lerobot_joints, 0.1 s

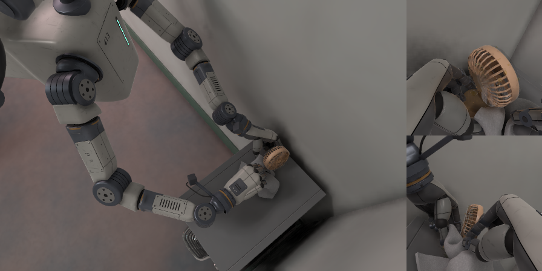R joints 13 40 -7 73 125 -51 -88, 521 -237 65, 49 52 -70, 50 48 72, 0, tips 19 39 124, 17 52 126, 6 45 63, -10 43 56, -22 42 51. L joints 47 -10 -74 50 165 39 -49, 567 -192 16, 34 -69 -64, -92 -39 -7, 26, tips 15 -18 124, 15 -75 125, 6 -44 74, -10 -40 66, -21 -39 60. Torso joints 377. Camera 440 -467 855, -12 38 -92, 99 13 -7
{"right_j1.pos": 13.3, "right_j2.pos": 40.3, "right_j3.pos": -6.8, "right_j4.pos": 72.6, "right_j5.pos": 125.1, "right_j6.pos": -51.2, "right_j7.pos": -88.4, "right_grip.pos": 0, "right_thumb_x.pos": 18.8, "right_thumb_y.pos": 38.6, "right_thumb_z.pos": 124.3, "right_index_x.pos": 16.6, "right_index_y.pos": 51.7, "right_index_z.pos": 125.5, "right_middle_x.pos": 6.1, "right_middle_y.pos": 45.1, "right_middle_z.pos": 62.5, "right_ring_x.pos": -10.3, "right_ring_y.pos": 43.1, "right_ring_z.pos": 55.9, "right_little_x.pos": -22.1, "right_little_y.pos": 42.0, "right_little_z.pos": 50.9, "left_j1.pos": 47.4, "left_j2.pos": -10.1, "left_j3.pos": -73.7, "left_j4.pos": 49.7, "left_j5.pos": 165.0, "left_j6.pos": 38.7, "left_j7.pos": -48.7, "left_grip.pos": 27, "left_thumb_x.pos": 14.9, "left_thumb_y.pos": -18.2, "left_thumb_z.pos": 124.3, "left_index_x.pos": 15.3, "left_index_y.pos": -75.2, "left_index_z.pos": 125.3, "left_middle_x.pos": 6.2, "left_middle_y.pos": -43.8, "left_middle_z.pos": 74.2, "left_ring_x.pos": -10.1, "left_ring_y.pos": -40.3, "left_ring_z.pos": 66.0, "left_little_x.pos": -21.2, "left_little_y.pos": -38.9, "left_little_z.pos": 59.8, "t1.pos": 377.5}

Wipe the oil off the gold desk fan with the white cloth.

{"right_j1.pos": 11.2, "right_j2.pos": 44.6, "right_j3.pos": -7.1, "right_j4.pos": 77.2, "right_j5.pos": 124.9, "right_j6.pos": -47.7, "right_j7.pos": -78.2, "right_grip.pos": 0, "right_thumb_x.pos": 20.8, "right_thumb_y.pos": 76.6, "right_thumb_z.pos": 103.2, "right_index_x.pos": 25.5, "right_index_y.pos": 14.7, "right_index_z.pos": 102.2, "right_middle_x.pos": 6.1, "right_middle_y.pos": 45.1, "right_middle_z.pos": 62.4, "right_ring_x.pos": -10.4, "right_ring_y.pos": 43.3, "right_ring_z.pos": 55.8, "right_little_x.pos": -21.7, "right_little_y.pos": 42.0, "right_little_z.pos": 50.8, "left_j1.pos": 47.4, "left_j2.pos": -10.1, "left_j3.pos": -73.7, "left_j4.pos": 49.7, "left_j5.pos": 165.0, "left_j6.pos": 38.7, "left_j7.pos": -48.7, "left_grip.pos": 9, "left_thumb_x.pos": 14.9, "left_thumb_y.pos": -26.2, "left_thumb_z.pos": 124.3, "left_index_x.pos": 15.3, "left_index_y.pos": -63.2, "left_index_z.pos": 125.3, "left_middle_x.pos": 6.2, "left_middle_y.pos": -43.8, "left_middle_z.pos": 74.3, "left_ring_x.pos": -10.1, "left_ring_y.pos": -40.3, "left_ring_z.pos": 65.4, "left_little_x.pos": -21.0, "left_little_y.pos": -39.5, "left_little_z.pos": 59.3, "t1.pos": 377.5}
